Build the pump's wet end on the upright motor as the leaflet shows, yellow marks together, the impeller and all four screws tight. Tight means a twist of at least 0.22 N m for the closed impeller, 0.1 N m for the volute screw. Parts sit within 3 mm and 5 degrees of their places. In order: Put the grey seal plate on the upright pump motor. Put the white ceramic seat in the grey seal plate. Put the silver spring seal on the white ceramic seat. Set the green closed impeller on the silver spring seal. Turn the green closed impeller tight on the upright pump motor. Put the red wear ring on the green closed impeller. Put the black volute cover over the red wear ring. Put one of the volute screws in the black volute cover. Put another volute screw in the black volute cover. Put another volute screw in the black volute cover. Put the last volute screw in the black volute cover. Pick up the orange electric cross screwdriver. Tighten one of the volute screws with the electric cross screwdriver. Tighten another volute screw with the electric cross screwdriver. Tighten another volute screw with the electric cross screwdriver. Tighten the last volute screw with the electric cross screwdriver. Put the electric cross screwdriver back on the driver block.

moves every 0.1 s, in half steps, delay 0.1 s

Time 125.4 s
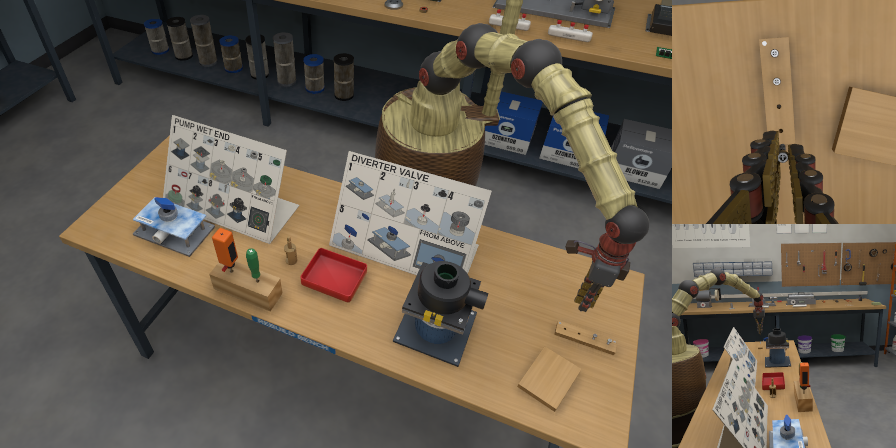C546 R646771451500600499455499411007e608658540

R421424522502510501500
R409442528502512501500
R401454533502512501500
R396462532502512501500
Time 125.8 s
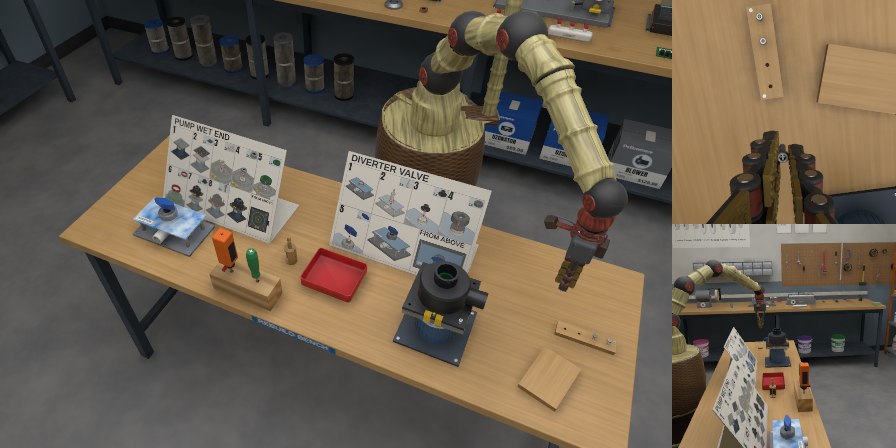C546 R628759456500600500448500415007e598645548

R395466531502512501500
R395468531502512501500
R395466531502512501500
R395466531502512501500
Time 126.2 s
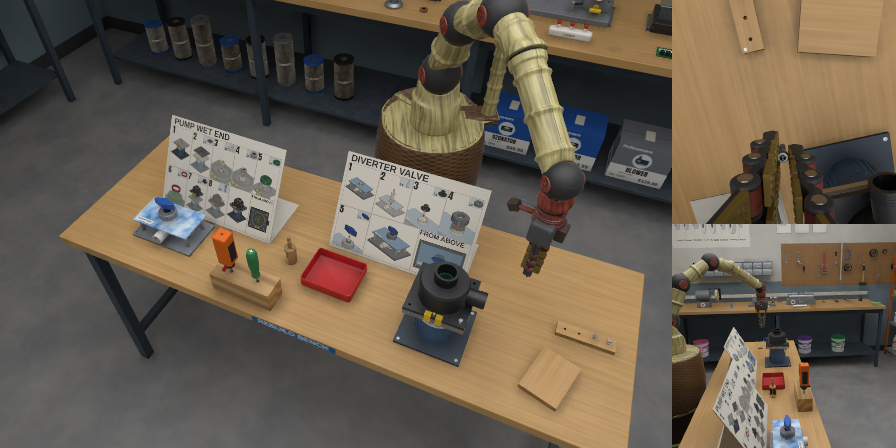C546 R609753461501600500442500419007e590638553

R394468532502514501500
R394468532499514502500
R395466531499512502500
R396466532502512501500
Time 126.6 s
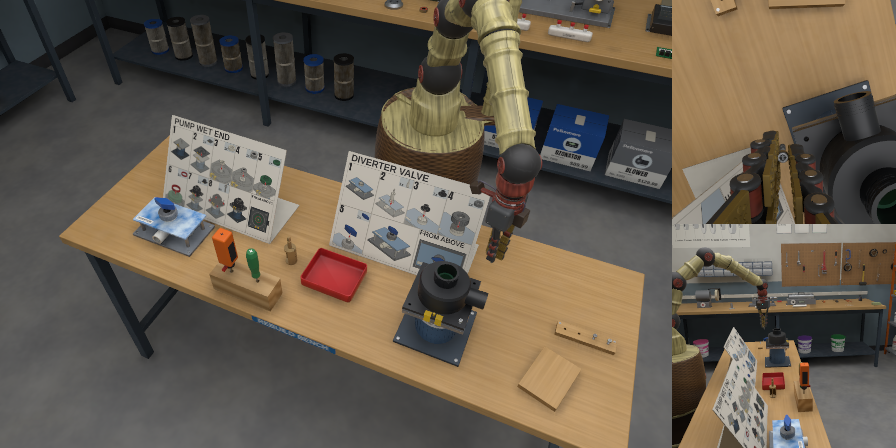C546 R588747467501600499434500425007e580631561

R395470531502512501500
R392482531502512501500
R395498531502512501500
R409530528502512501500
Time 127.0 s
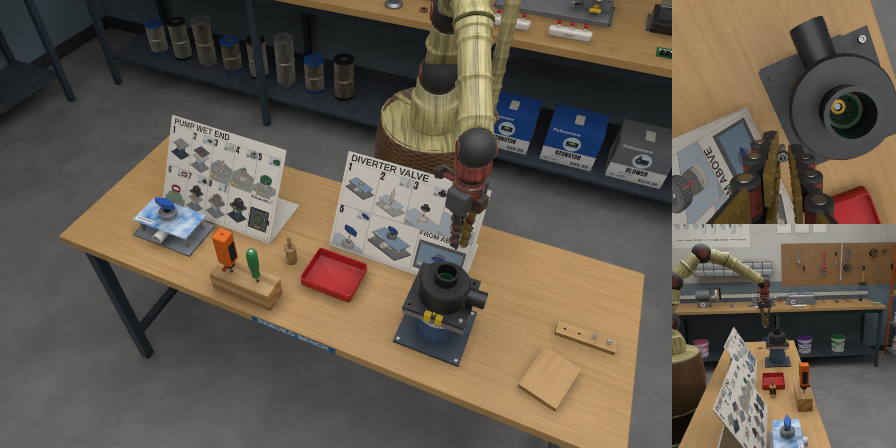C546 R563742474501600500427501431007e569626569

R428558522500510503500
R459576513
R484578506
R499562504
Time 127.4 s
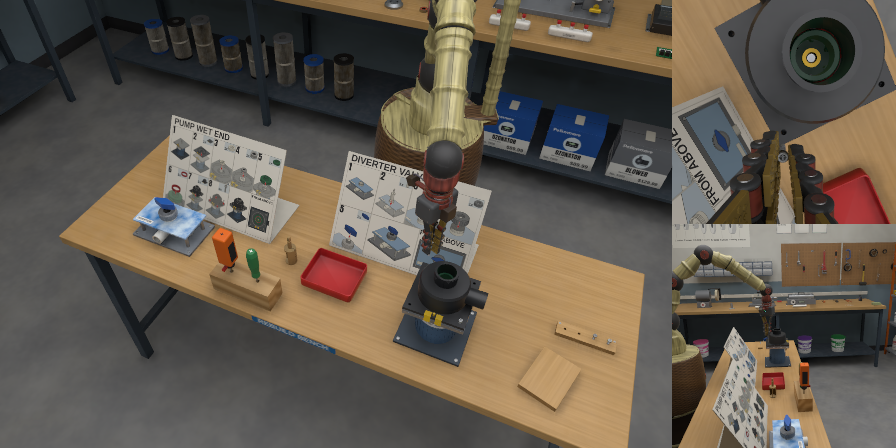C546 R553755477500600500424501435007e565629566

R502538504
R500514503
R500504503498500499500
R499496502
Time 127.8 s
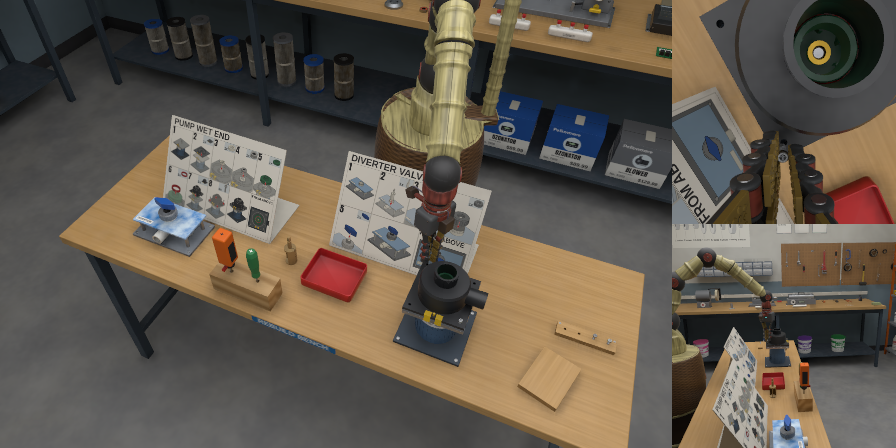C546 R553762477500600500424500435007e565632562

hold
hold
R499500502
R499504502
R499508502
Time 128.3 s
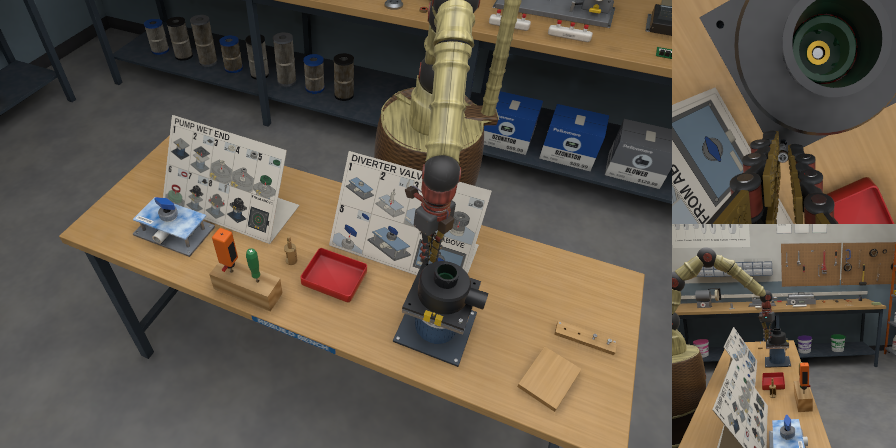C546 R553763477500600500424500435007e565632562

R499508502
R499506502
R499506502
R499506502
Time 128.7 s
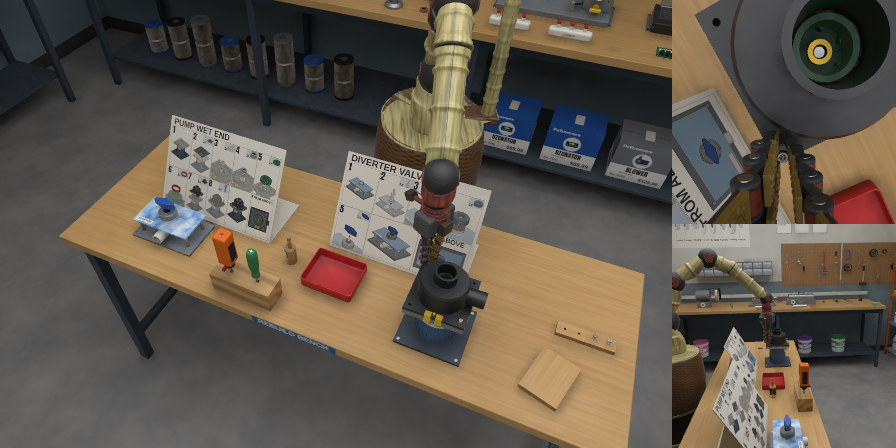C546 R553765477500600500424500435007e564633561

R499506502
R499506502
R500508503
R500508503
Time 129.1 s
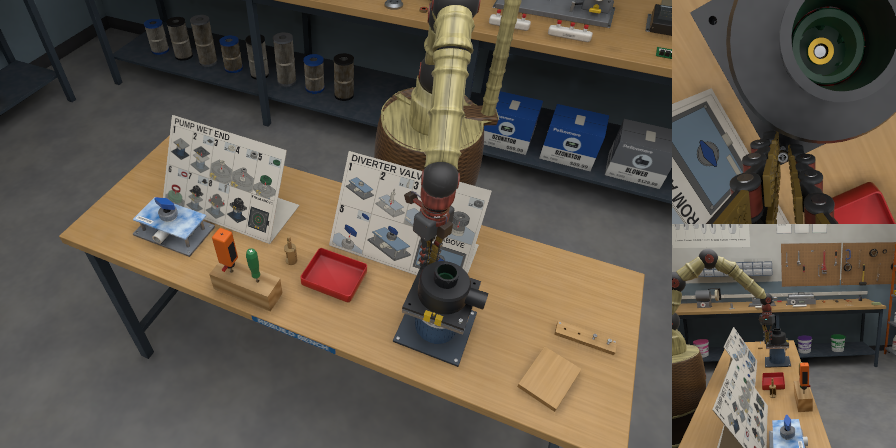C546 R553767477500600500424500435007e564634560

R500506503
hold
hold
hold
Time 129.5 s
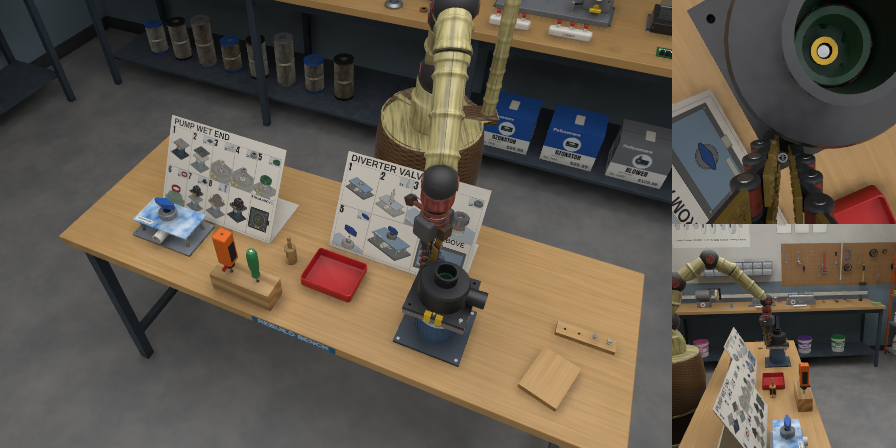C546 R553769477500600500424500435007e564635560

R498496503500500500510
hold
hold
hold
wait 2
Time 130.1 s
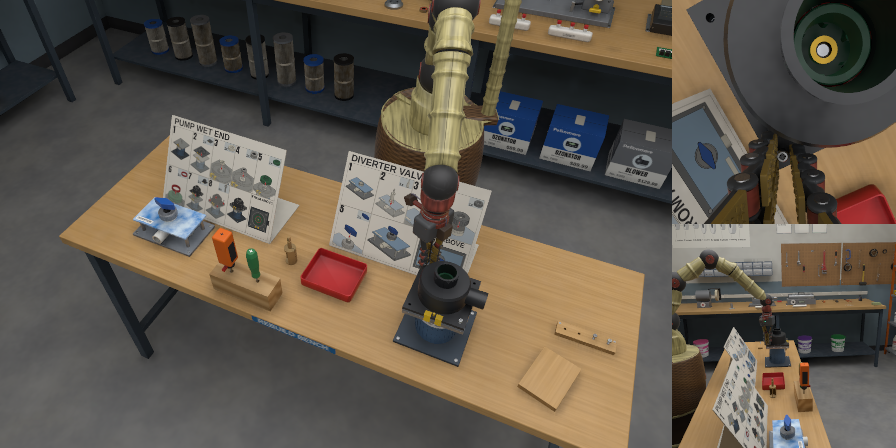C546 R553769477500600500424500435013e564635560

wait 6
R502498501
hold
hold
hold
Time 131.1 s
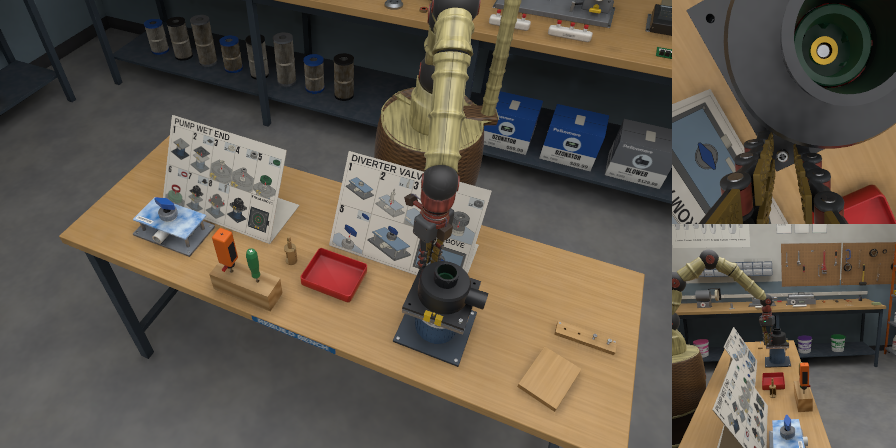C546 R553769477500600500424500435017e564635560

R498484503
R498466503
R499436502
R502412501
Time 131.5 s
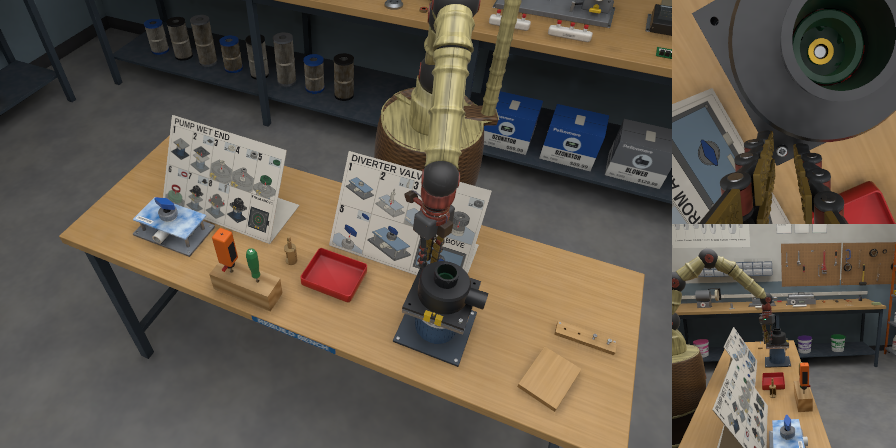C546 R553765477500600500424500435017e564634561

R514394498
R529396494500496500505
R559418483500492500500
R586448475502490501500
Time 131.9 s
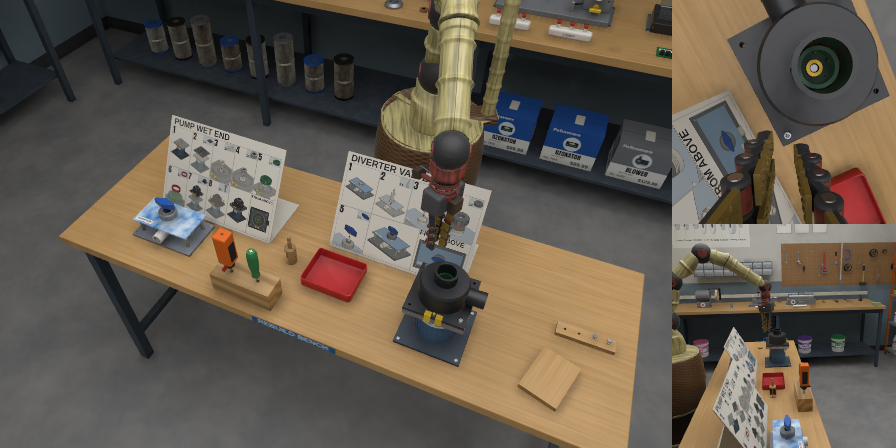C546 R557744476500600499425499433017e567627569

R607478470503488500500
R614498468501488498500
R610516470501488498500
R606526472498488499500
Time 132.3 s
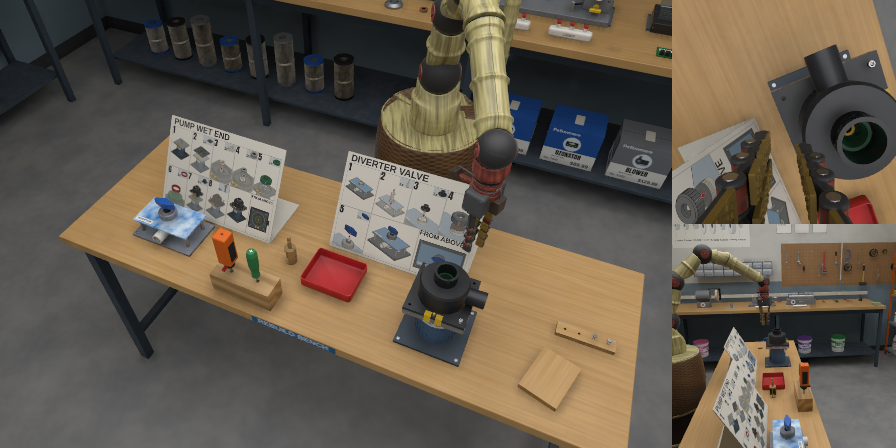C546 R580741469500600500431500428022e574627566

R603534472498488499500
R603538472498488499500
R603540472500488497500
R604540471500488497500
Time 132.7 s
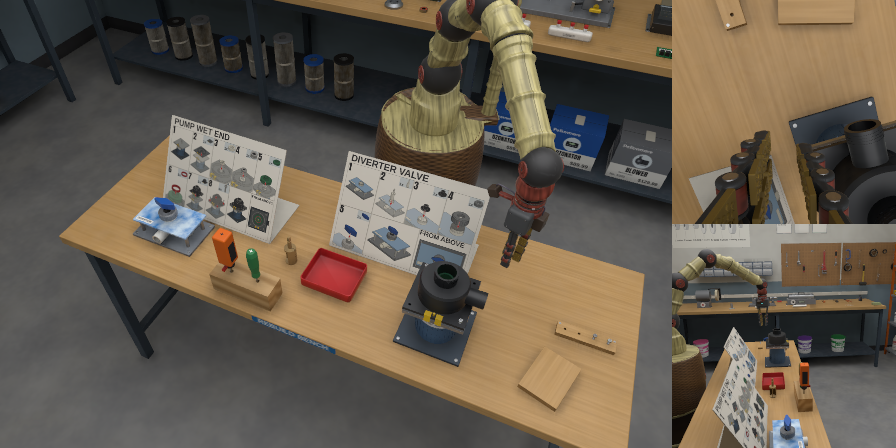C546 R602748463499600500438500422022e584633558

R604540471498488499500
R603540473497488498500
R603540473497488498500
R601538471498488499500
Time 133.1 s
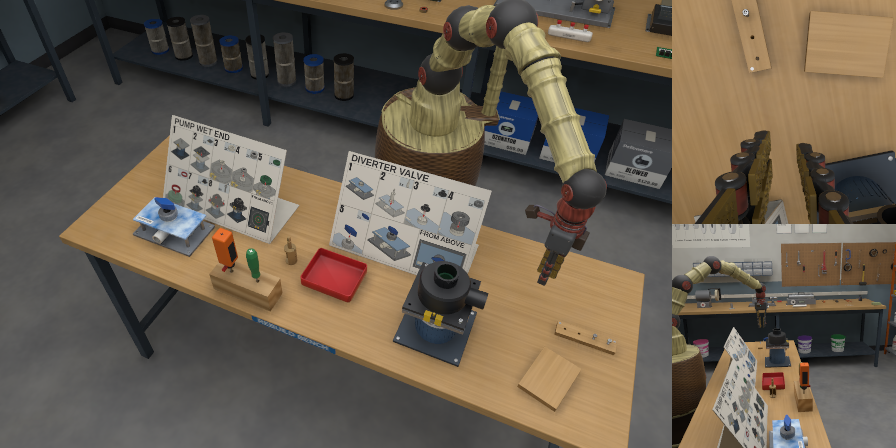C546 R624757456499600500445500417022e595642549

R601540471498488499500
R600544470500488497500
R595556474500488497500
R585568477497490498500
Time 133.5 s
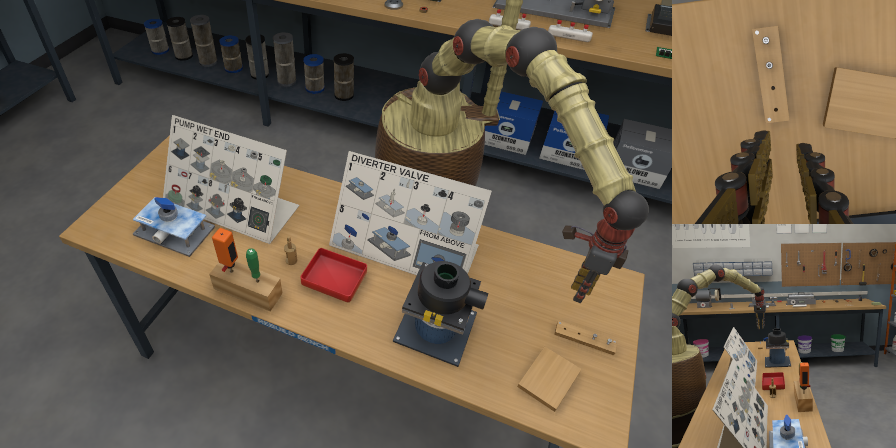C546 R646766450499600501452500412022e607655541

R569586483497492498500
R552594485498494499500
R537598489500494497500
R527590492
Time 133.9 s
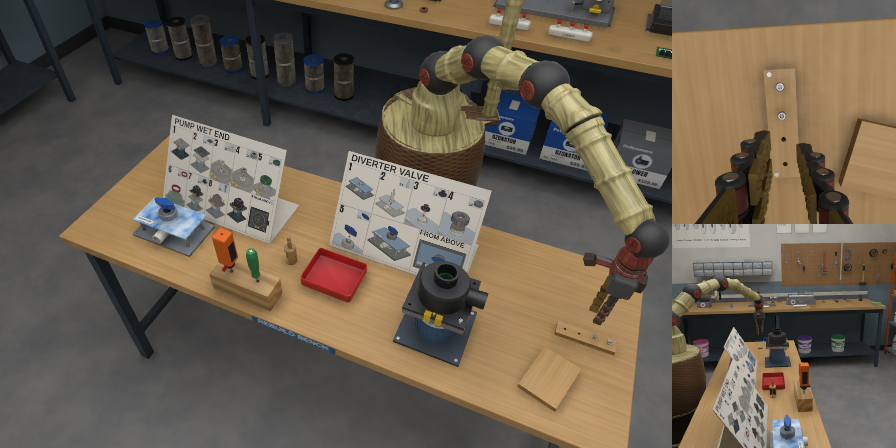C546 R660785446499600501457500410022e616672534

R514566498497498498500
R503540502
R498514503
hold
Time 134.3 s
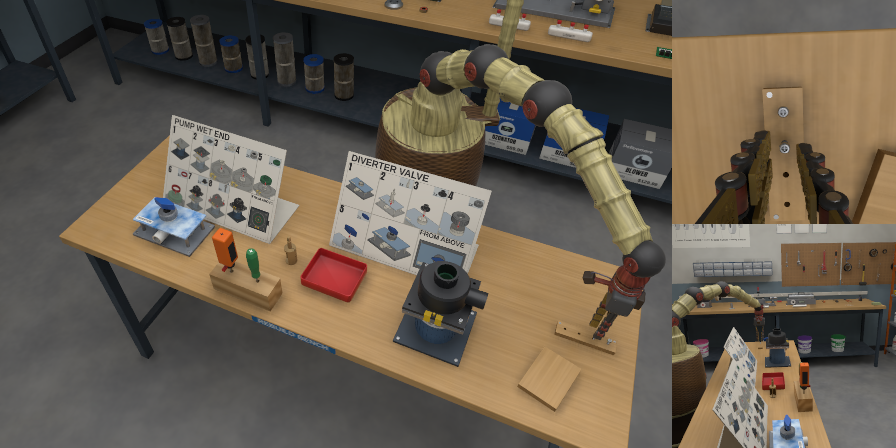C546 R663798445500600500459500409022e620683531

R497496500
hold
hold
hold
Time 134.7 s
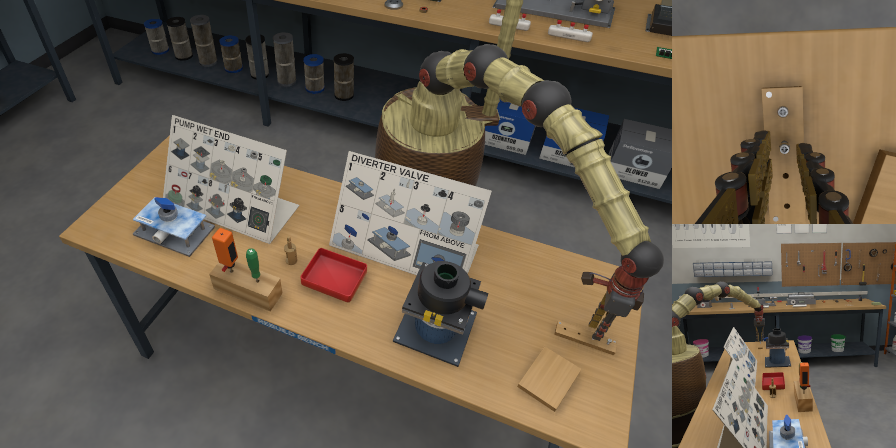C546 R663798445500600500458500409022e620683531

hold
R496494502
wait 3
R498506503
R498514503500500500478
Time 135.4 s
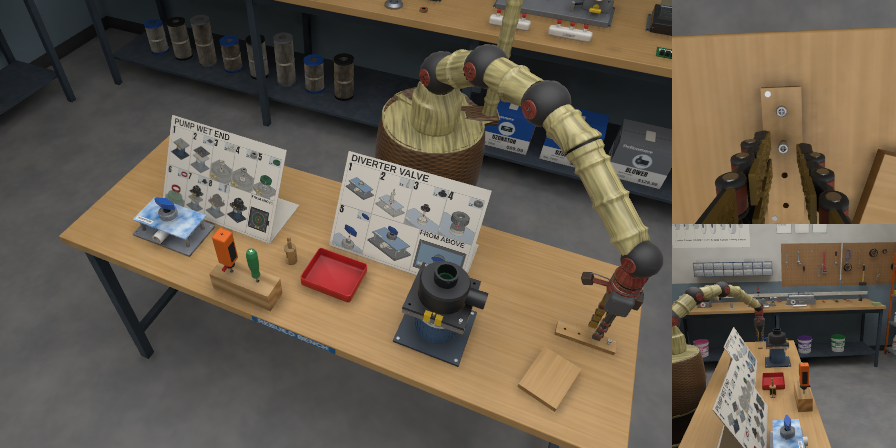C546 R663798445500600500458500409022e619683531

R498520503
R499516502
R498510503
hold
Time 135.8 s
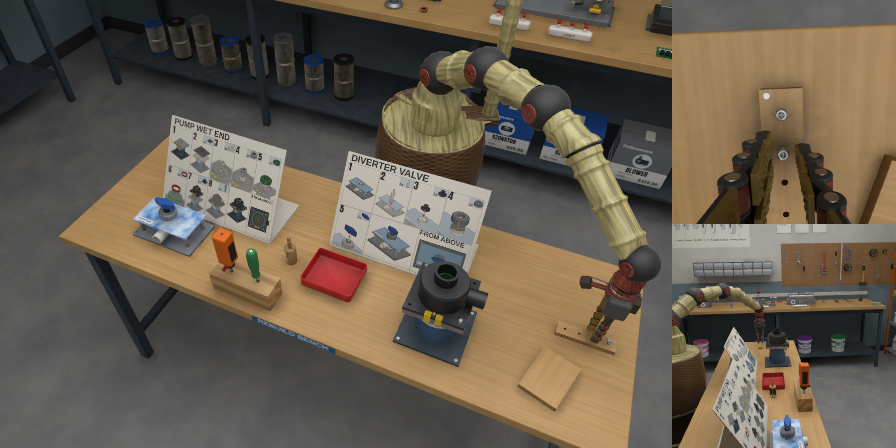C546 R663802445500600500458500409017e620686530

hold
hold
hold
R498482503
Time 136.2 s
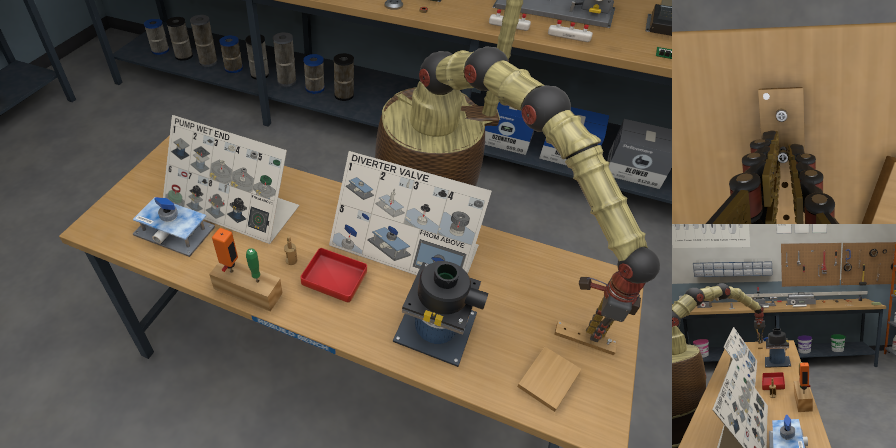C546 R663803445500600500458500409008e620686530

R496464502
R493434503
R485412504500496500500
R476394503500494500500
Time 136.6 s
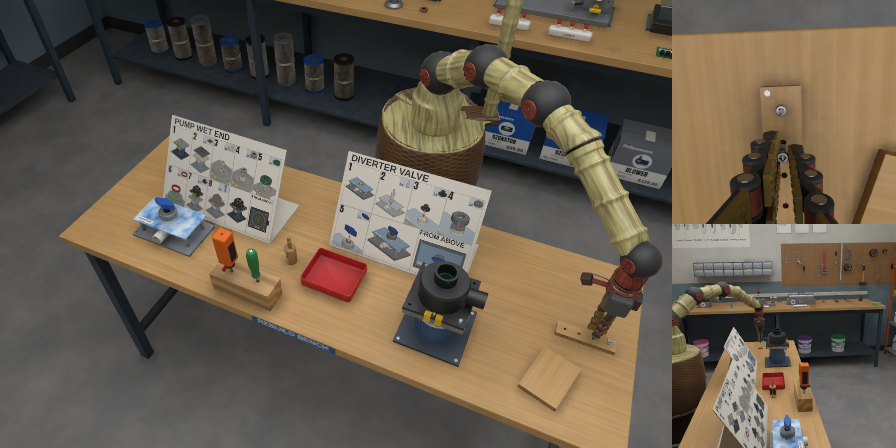C546 R662794445500600499459500409007e618678532

R463390503502492501500
R452390502502488501500
R439396503502484501500
R423410504502480501500
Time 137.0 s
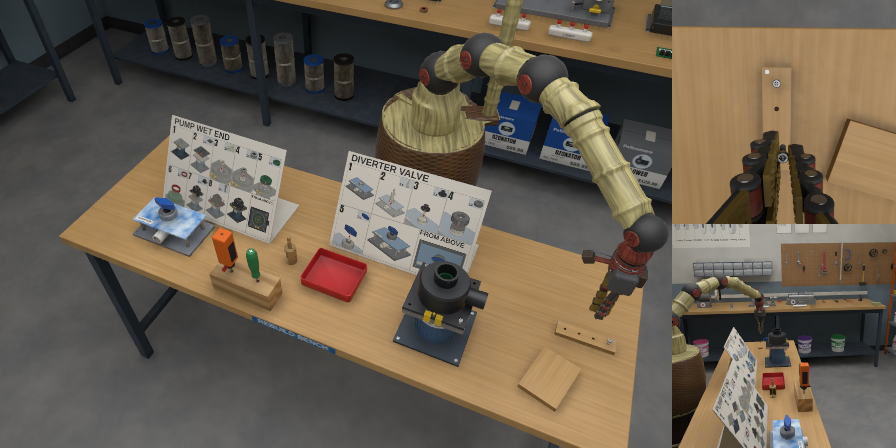C546 R656775445500600499464499407007e614667535

R409424504502476501500
R398442506502474501500
R391452506502472501500
R388458506502470501500
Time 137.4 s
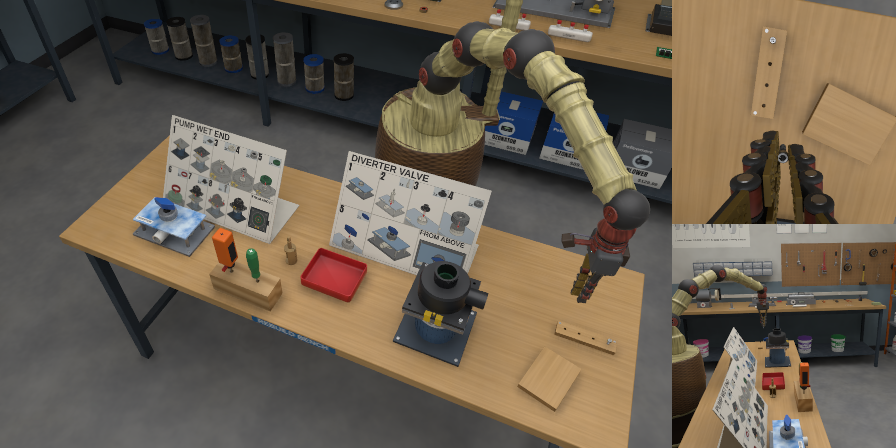C546 R638759445500600499480499402007e603654540

R386458505502470501500
R388460506502472501500
R388460506502472501500
R388460506500470500500
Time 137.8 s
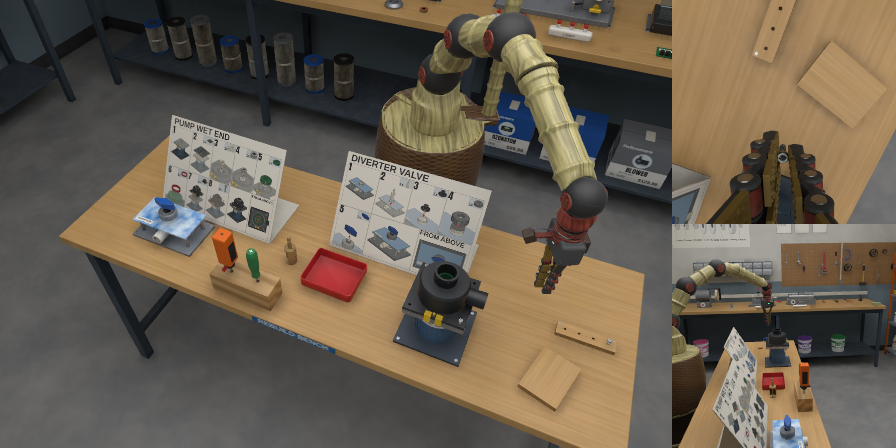C546 R615751446501600500501500400007e592646543

R386460505499470502500
R388460506500470503500
R388460506502470501500
R389460504500472500500
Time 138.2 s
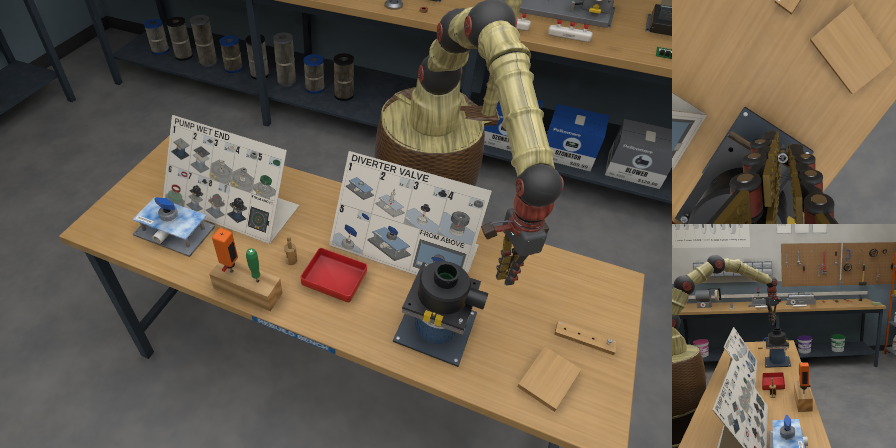C546 R589742447500600500526500403007e578640547

R386464505500472500500
R385474507500470503500
R383486505500470503500
R386506505499470502500
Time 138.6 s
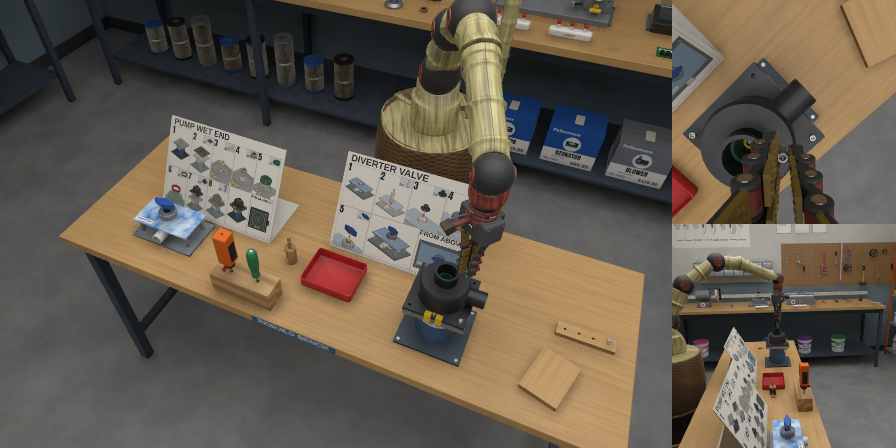C546 R568737447501600500544500410007e571638549

R392526504500472500500
R406556504500476500500
R426576504499480502500
R458590504499488502500
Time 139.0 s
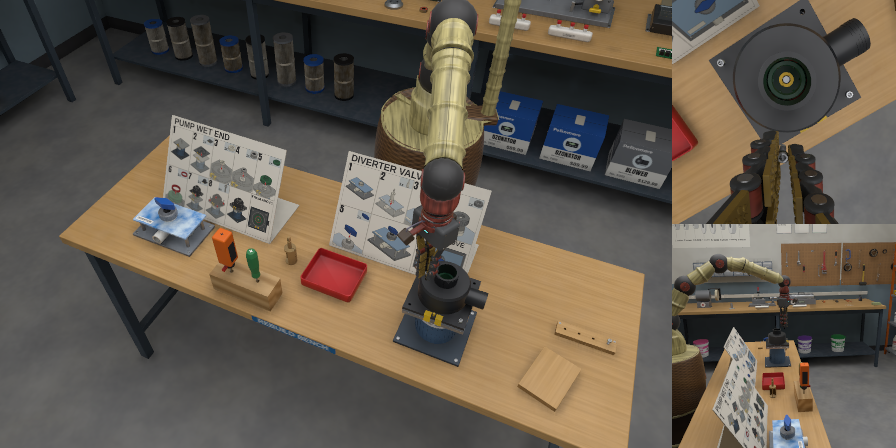C546 R546742448501600501561500421007e561641547

R487588505
R502568504
R505540503499500502500
R502516504
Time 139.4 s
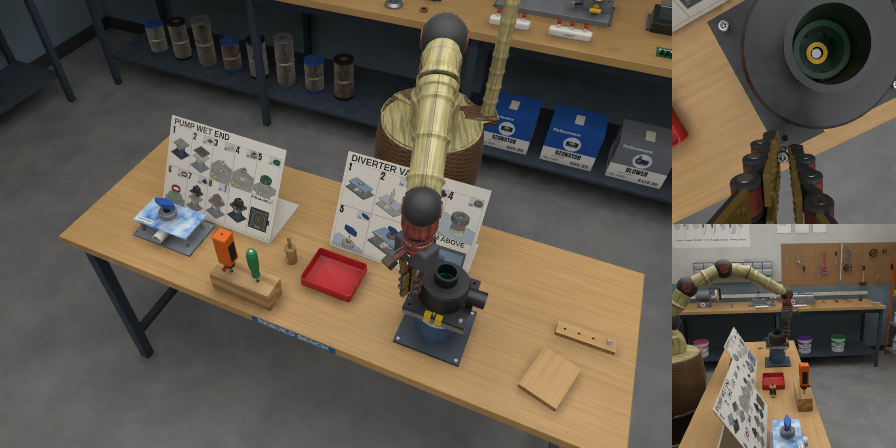C546 R540760448501600501565500424007e557648543

hold
hold
hold
hold
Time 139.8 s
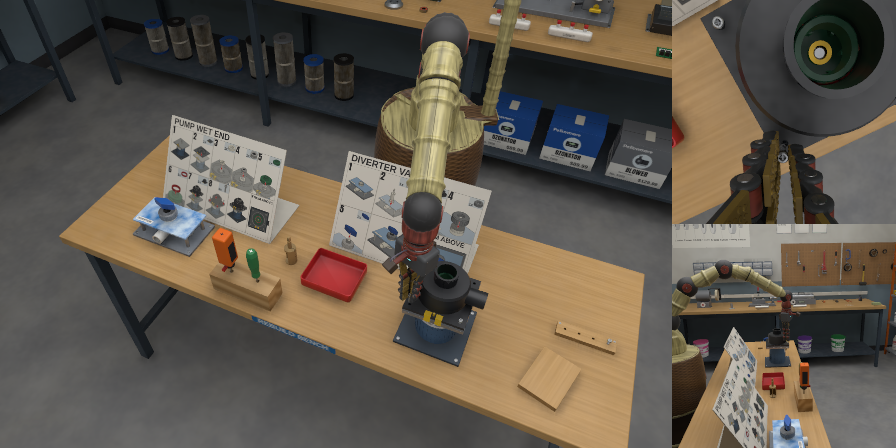C546 R540763448500600500565500424007e557648542

hold
R502496501
R503498502
hold
hold
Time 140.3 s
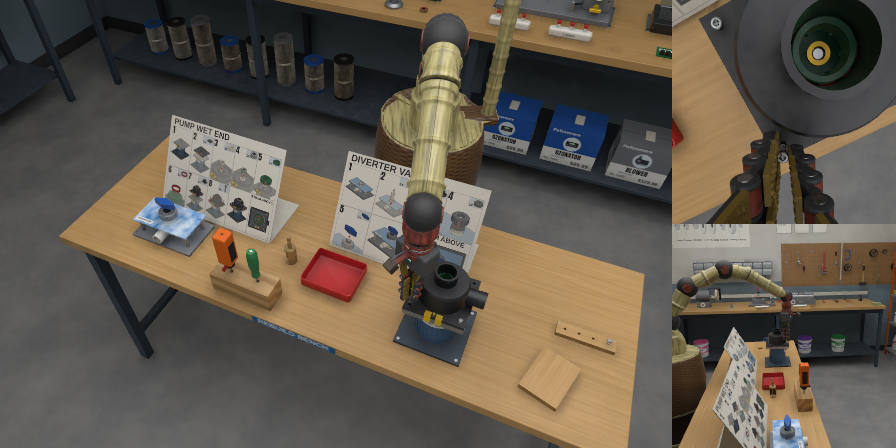C546 R540763448500600500565500424007e558649542

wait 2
R500500503
R500502500
R500506500
R500506503
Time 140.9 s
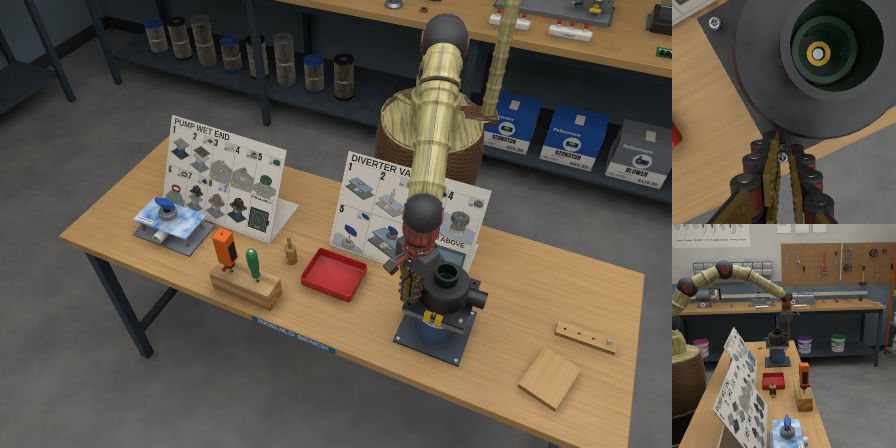C546 R540764448500600500565500424007e558649542

R500508503
R500506503
R500506503
R500506503
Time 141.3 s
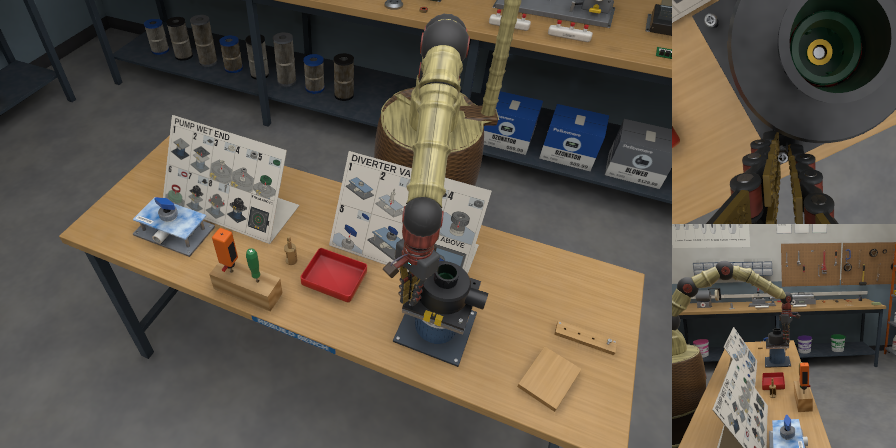C546 R541766448500600500565500424007e557650541

R500508503
R500508503
R500506503
R499504502
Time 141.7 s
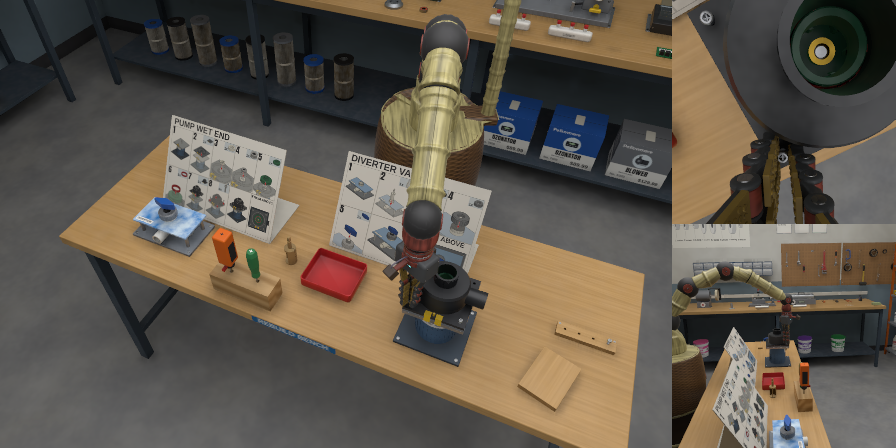C546 R541768448500600500565500424007e557651540

hold
hold
R500496503
hold
R500496503500500500510
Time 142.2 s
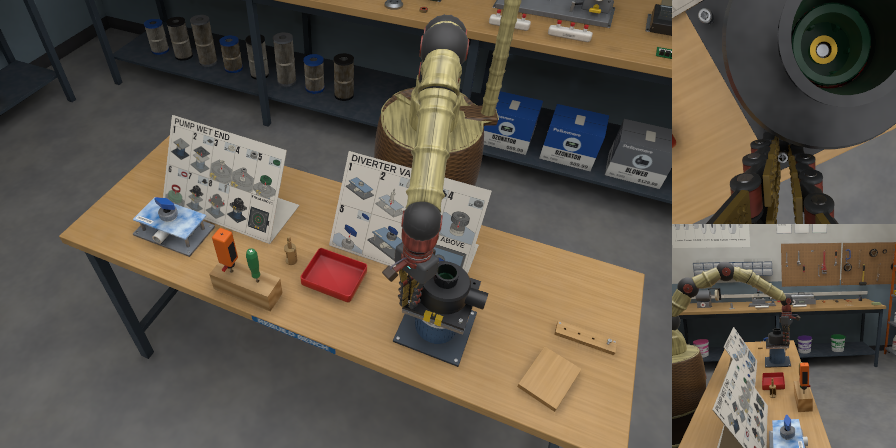C546 R540769448500600500565500424007e557651540

hold
hold
hold
hold
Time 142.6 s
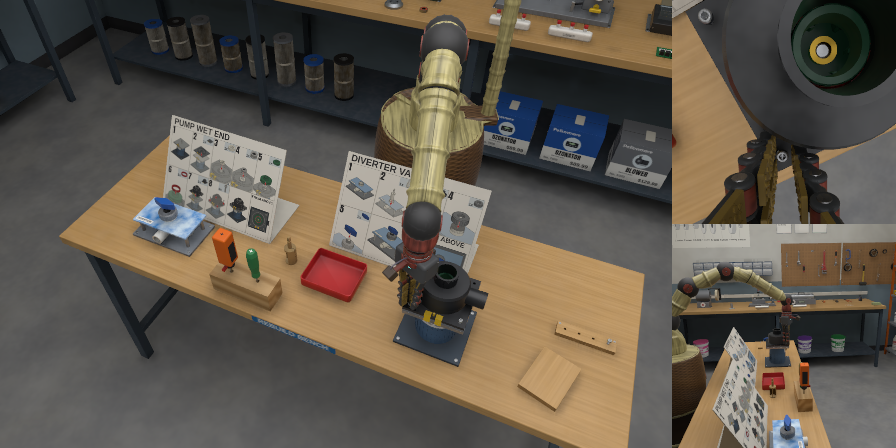C546 R540769448500600500565500424017e557651540

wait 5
R500484503
R500468503
R500438503
R500416503
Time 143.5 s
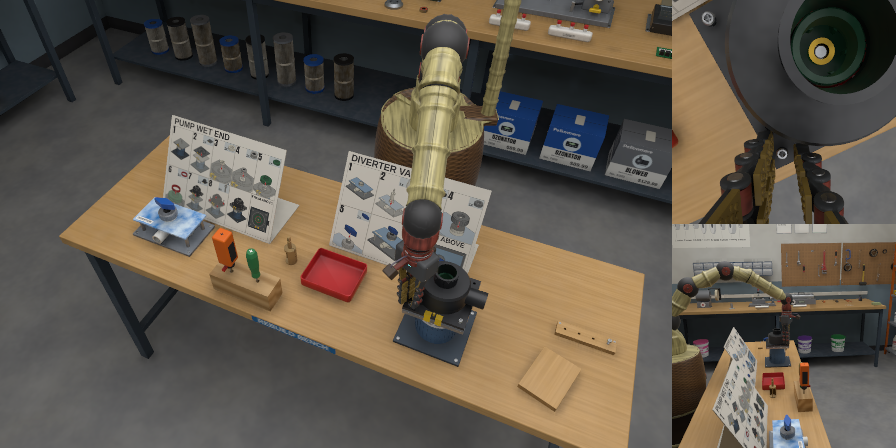C546 R540766448500600500565500424017e557650541

R507396500500502500500
R519396501500504500505
R550414499500512500500
R580442498500520500500
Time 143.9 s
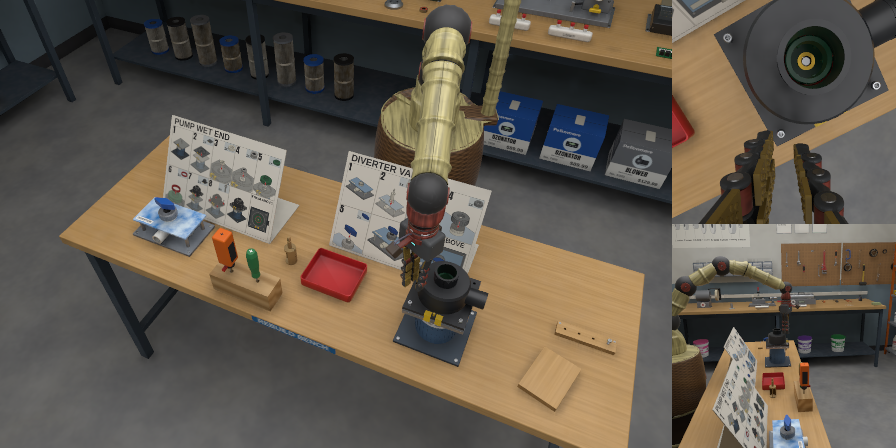C546 R542747448500600500564500423017e559643546

R604472495502526501500
R611490496502528501500
R614500495500528500500
R612502498498528499500
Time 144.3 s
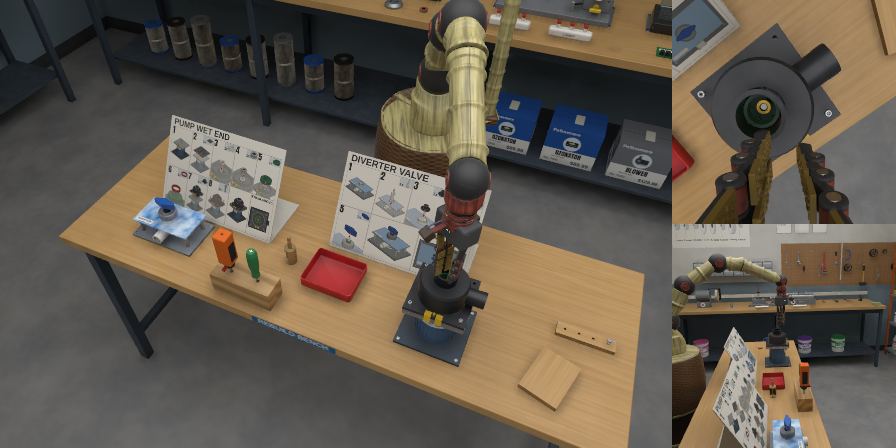C546 R565740446499600500547501412022e571640547

R609506499498526499500
R607514498500526497500
R607524495501528498500
R607528495501528498500
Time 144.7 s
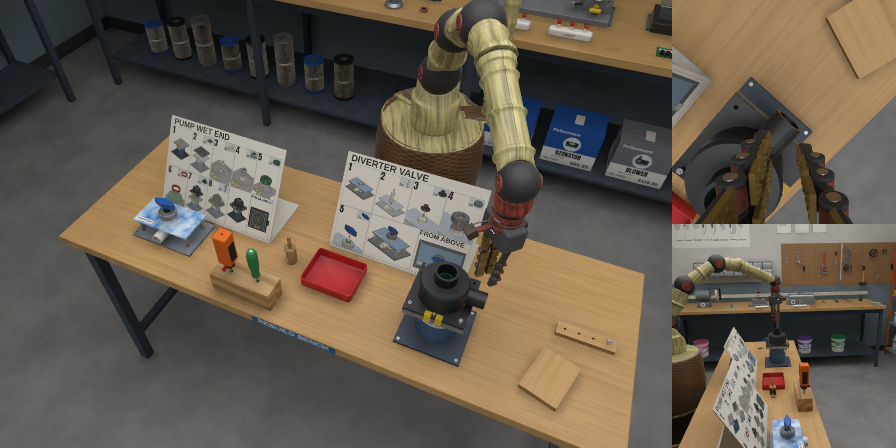C546 R585742446499600500532500405022e578641546

R606532496498526499500
R603532497498526499500
R602536501498526499500
R602536499498526499500
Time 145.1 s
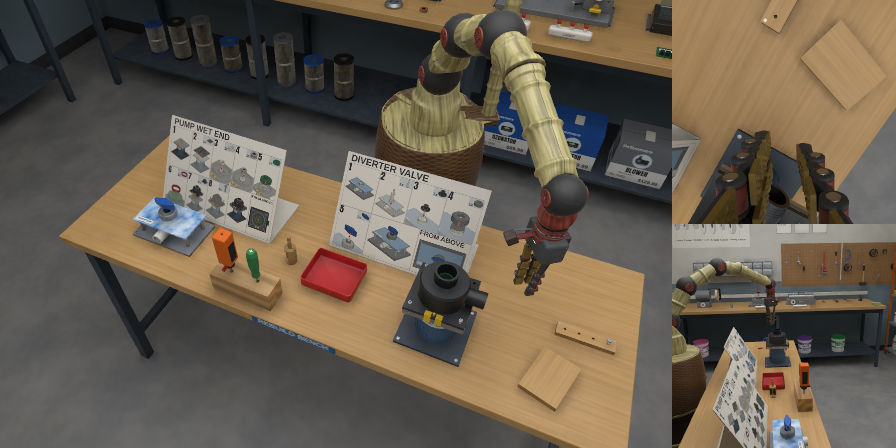C546 R611750444499600501510501400022e592648542

R603536497498526499500
R603534497500526497500
R603536497500526497500
R603536497498526499500
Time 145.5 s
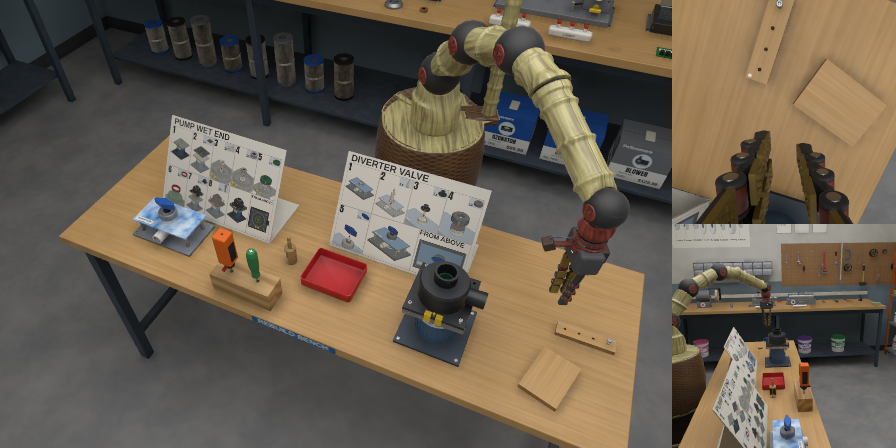C546 R630757443499600501493501400022e600655539

R602538499498526499500
R600540497498524499500
R590552498498522499500
R580568498498520499500
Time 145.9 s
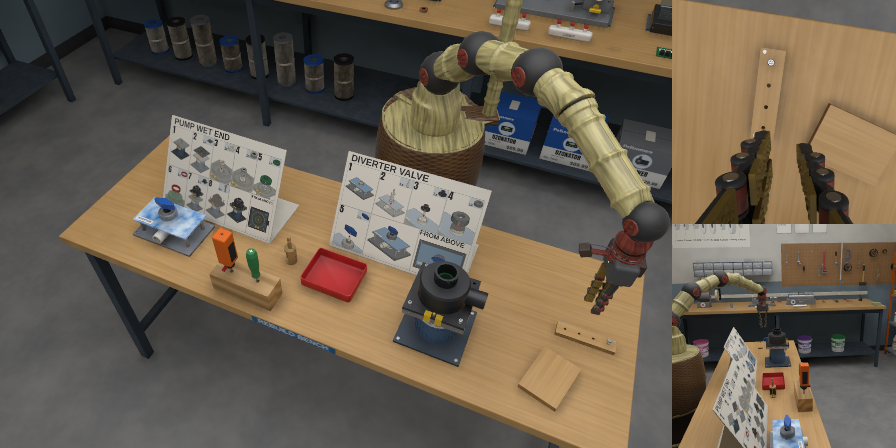C546 R655767442499600501472501404022e615670533

R564584499498518496500
R549592500498514496500
R536590501498510499500
R526582501498506499500
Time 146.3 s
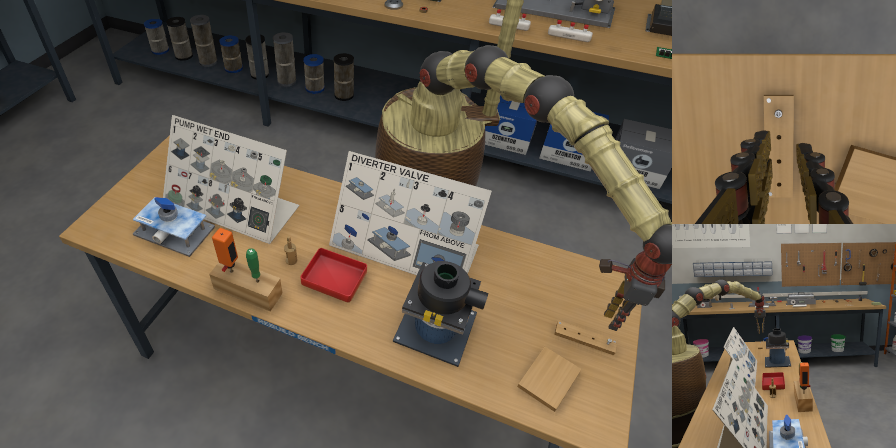C546 R667783441499600501461501408022e621682531

R513560502
R502536501
R496512502
R495502504498502499500
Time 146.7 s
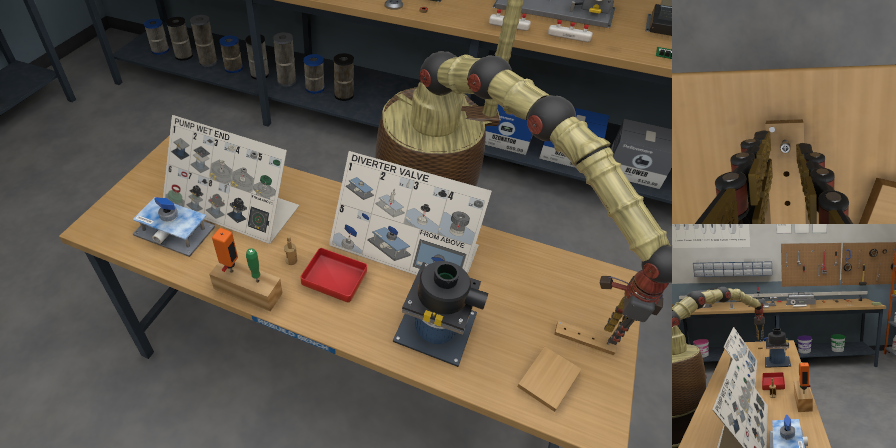C546 R672797441499600501459500409022e624692529

hold
hold
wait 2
R495494504
hold
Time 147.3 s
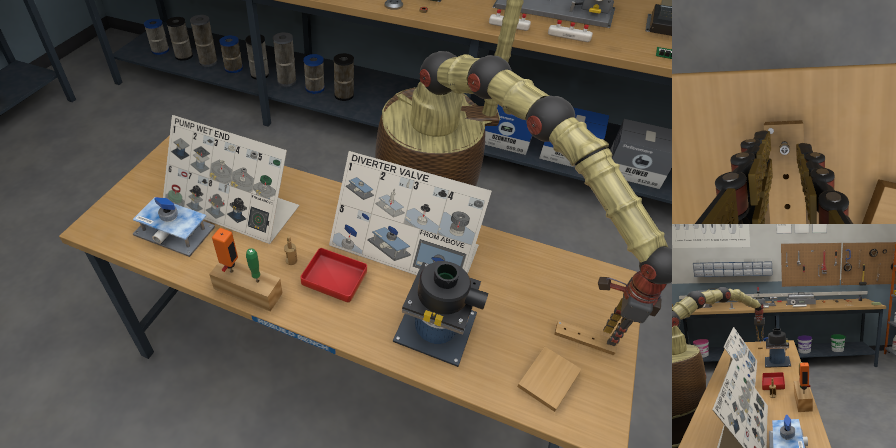C546 R671798441499600500458500409022e624692529

R495494504
hold
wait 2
R498504503
R498512503500498500478
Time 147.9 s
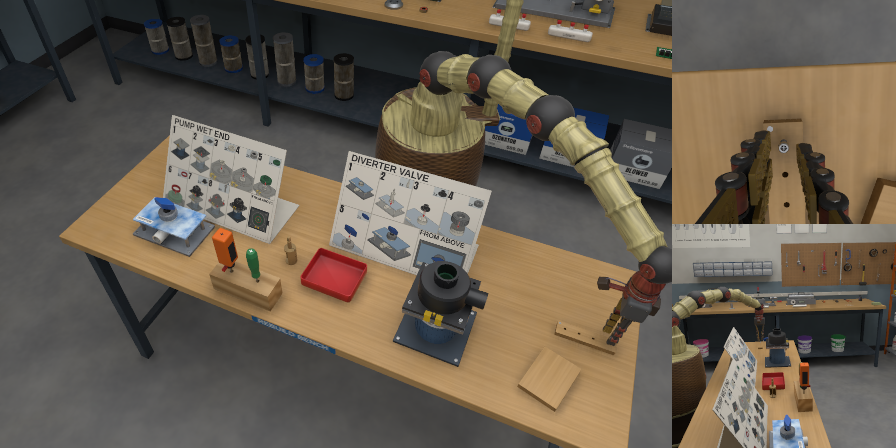C546 R671798441499600500458500409022e624692529

R498518503
R499516502
R498508503
hold
